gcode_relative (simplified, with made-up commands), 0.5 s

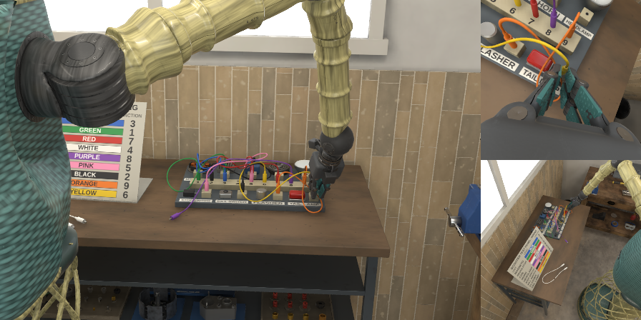R 763 -581 67, 52 21 -83, 37 -93 0, 10. Base. Camera -932 -658 775, 92 16 -35, 18 -98 2

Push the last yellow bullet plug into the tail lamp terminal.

G91 G1 X-0.3 Y0.0 Z-7.9 A0.0 B0.0 C0.0 S0.0
